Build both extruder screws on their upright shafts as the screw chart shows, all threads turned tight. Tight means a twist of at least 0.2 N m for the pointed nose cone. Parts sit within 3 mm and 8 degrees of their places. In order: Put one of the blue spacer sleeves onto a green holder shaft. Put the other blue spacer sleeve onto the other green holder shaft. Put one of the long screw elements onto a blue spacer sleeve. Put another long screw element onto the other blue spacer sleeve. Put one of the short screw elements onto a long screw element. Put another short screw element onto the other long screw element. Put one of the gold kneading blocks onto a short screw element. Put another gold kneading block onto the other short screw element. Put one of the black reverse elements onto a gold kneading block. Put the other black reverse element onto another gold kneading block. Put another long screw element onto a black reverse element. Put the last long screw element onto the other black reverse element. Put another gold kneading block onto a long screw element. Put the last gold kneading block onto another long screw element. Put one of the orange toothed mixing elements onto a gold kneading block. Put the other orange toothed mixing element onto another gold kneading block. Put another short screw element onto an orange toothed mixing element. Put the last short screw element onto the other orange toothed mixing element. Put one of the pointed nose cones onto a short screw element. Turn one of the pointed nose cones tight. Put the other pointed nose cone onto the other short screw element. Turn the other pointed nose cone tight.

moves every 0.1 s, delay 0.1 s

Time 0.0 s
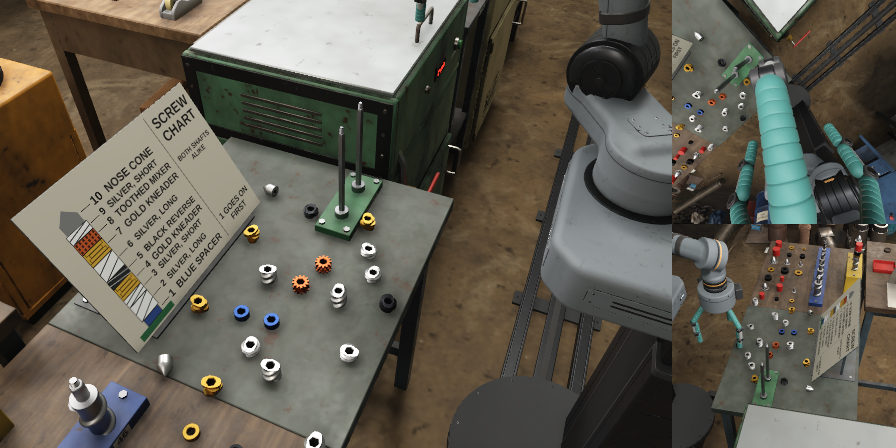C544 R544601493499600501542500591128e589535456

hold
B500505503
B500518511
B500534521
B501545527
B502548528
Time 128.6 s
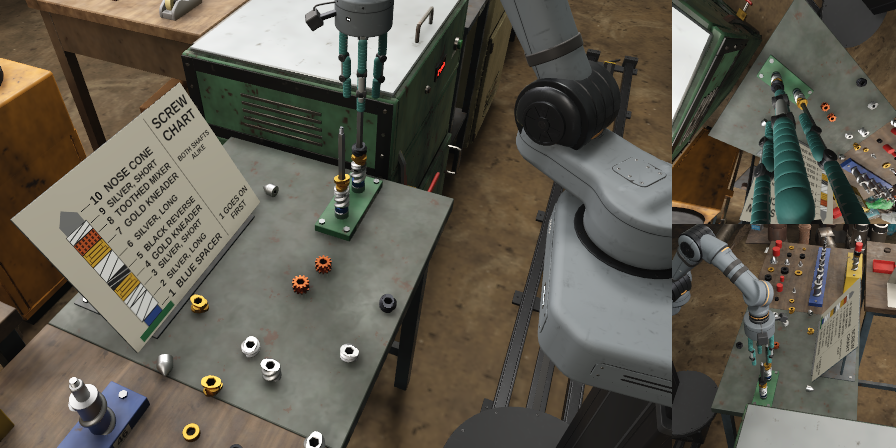C544 R514639484499600500584501446048e552544444

R507498450500495500500e515483471
R508513449499494500500
R507522450499494499500
R506529452499495499500
R506531455499496499500
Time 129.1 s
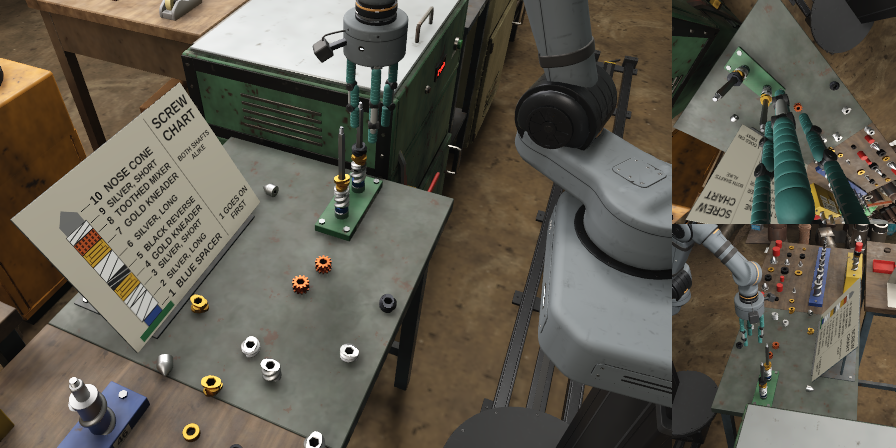C544 R518646458500600501589501455048e556537430

R507533457499496500500
R507534458499495500500
R506535458499495500500
R506536459500495500500
R506536460500496500500e472513493
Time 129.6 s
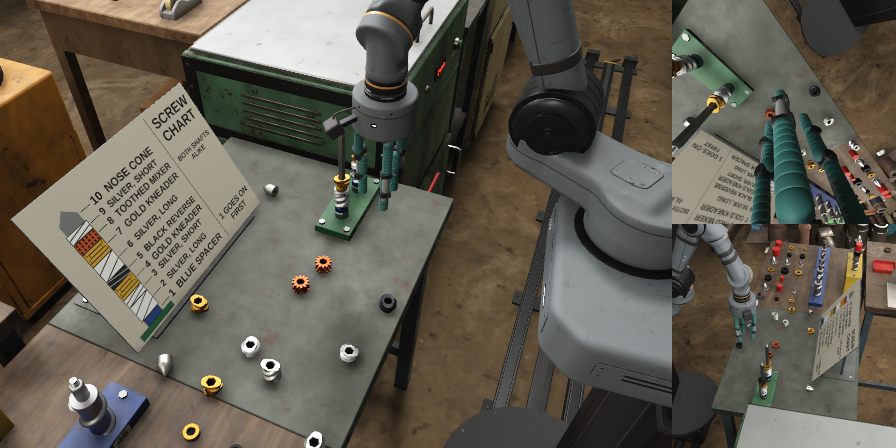C544 R521665435500600500593500463048e545539424

R506535461499496500500e471518492
R507533464499496500500e474521487
R504530467500496501500e479523483
R503531474500497501500
R502534484500498500500
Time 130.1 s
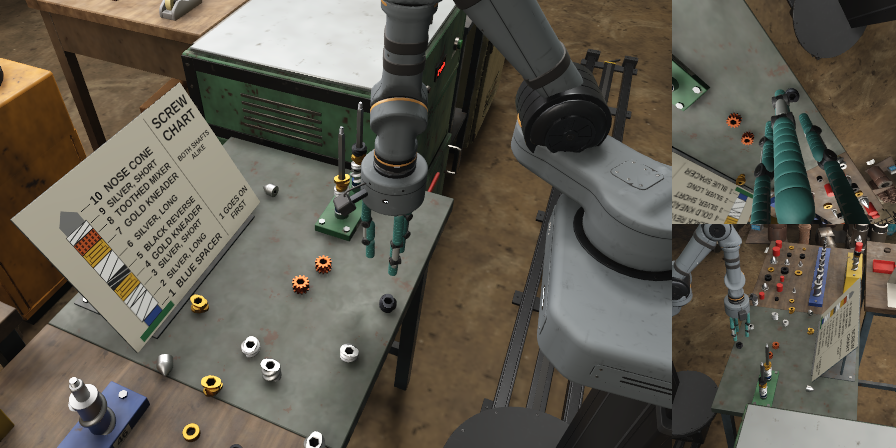C544 R524684416500600500595500469048e529552416

R499535490
R500531495
R500523498
R500511500
R500503500
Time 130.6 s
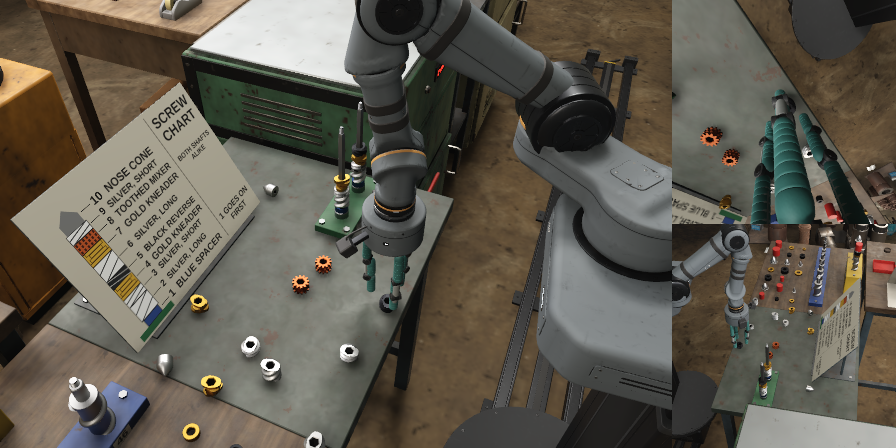C544 R524698413500600500595500470048e518565413

hold
hold
hold
hold
R500506500
R500512499e500511498
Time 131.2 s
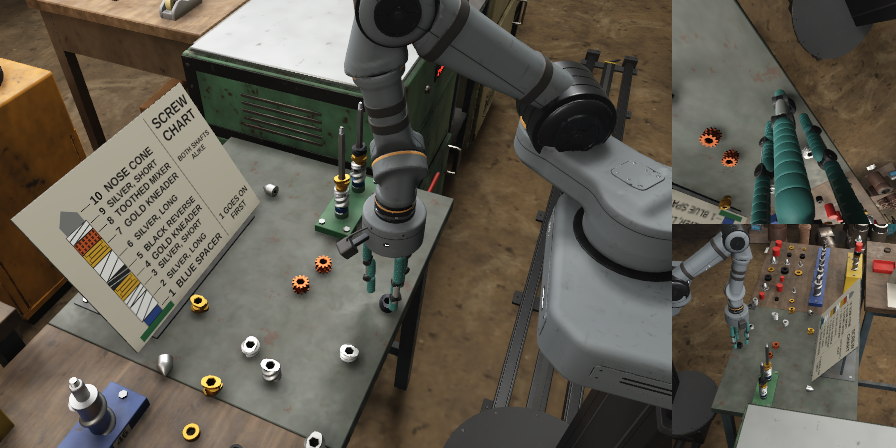C544 R524699413500600500595500470048e518567413

R499514498e502514497
R500512499e500513498
R500508499
hold
R500500500500499500500
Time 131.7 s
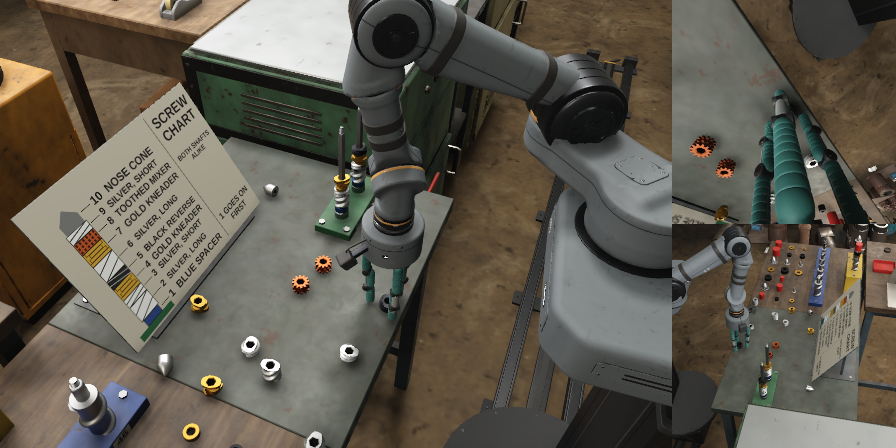C544 R524704413500600500595500470048e517572412

R500499500
hold
R500500500500500500479
hold
hold
hold
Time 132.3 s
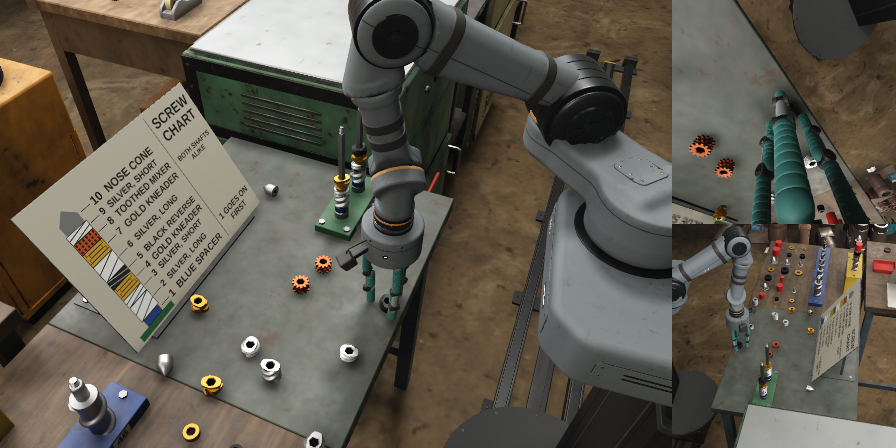C544 R524704413500600500596500471039e518572412

hold
hold
hold
R500500500500500500495
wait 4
R500491500e510490500
R499481501e520479503
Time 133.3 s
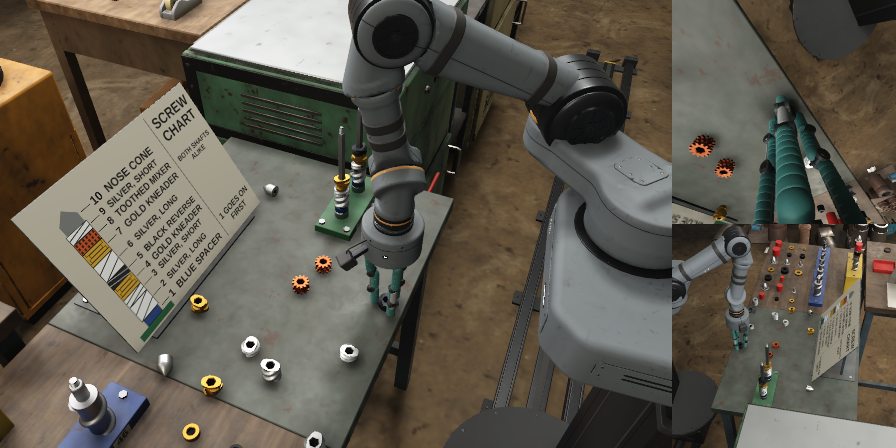C544 R524704413500600500596500471031e519570412

R498469504e527469506
R497461509500502500500e533463511
R493459519500503500500
R490462528499504500500e535470526
R488465534500505500500
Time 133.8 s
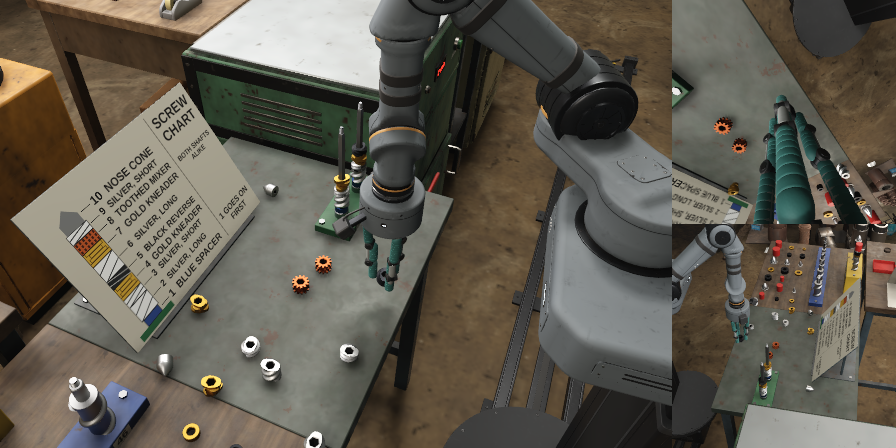C544 R521685418500600500595500468031e536552420

R488465536500505499500
R487466536501505499500
R486467536501505500500
R486467537501505500500
R487466537501505500500
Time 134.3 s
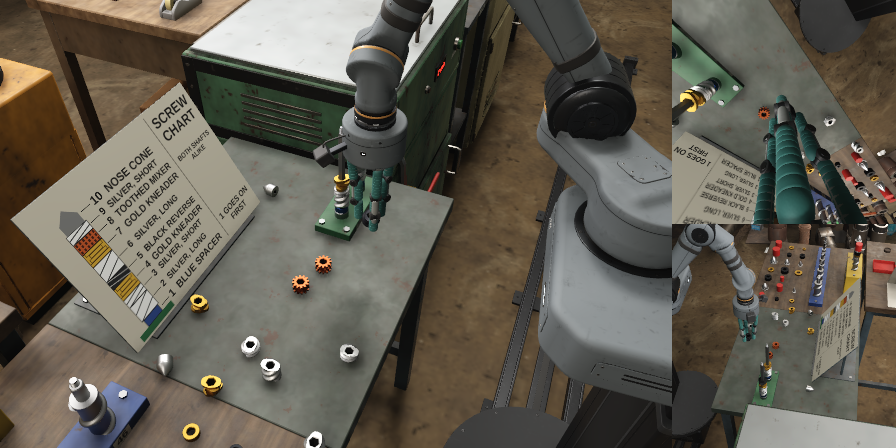C544 R515666437500600499591500459031e549544430

R487466536501505500500
R487467536500505500500
R487467537500505500500
R487467538501505500500
R487469536501505500500
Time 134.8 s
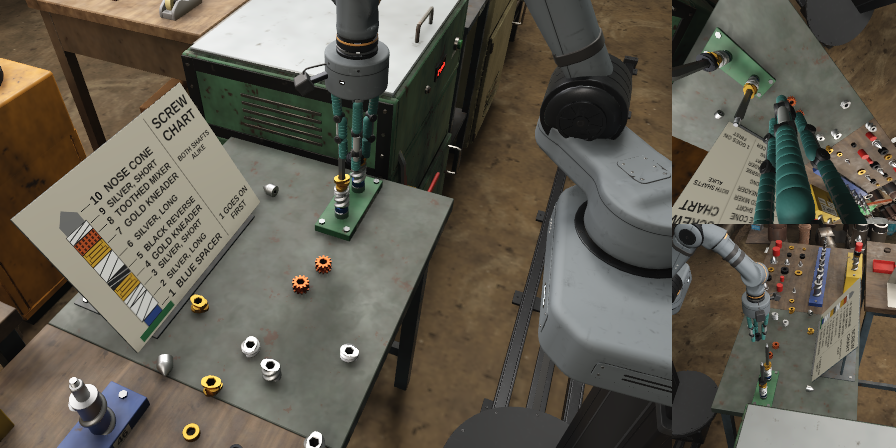C544 R508648457499600499587500451031e553542436

R488475532501504499500
R491491523501503499500
R495506513
R498509506
hold
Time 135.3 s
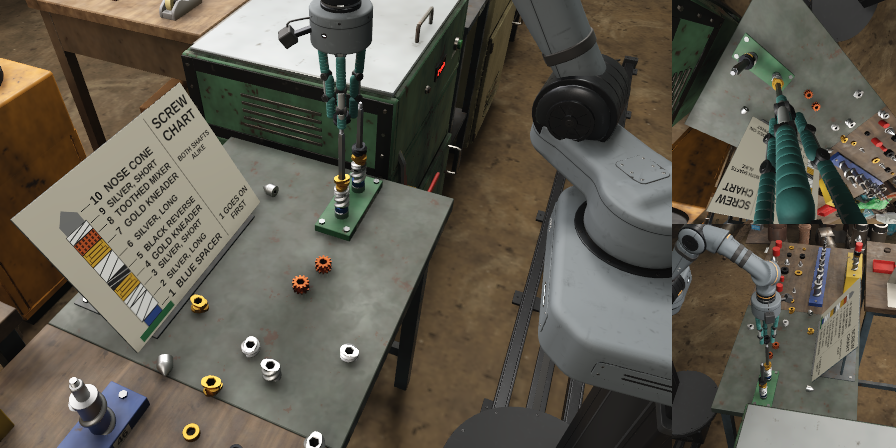C544 R504641469501600500585499447031e549545440

R500500500500500501500
hold
hold
hold
R500502500
R500504500
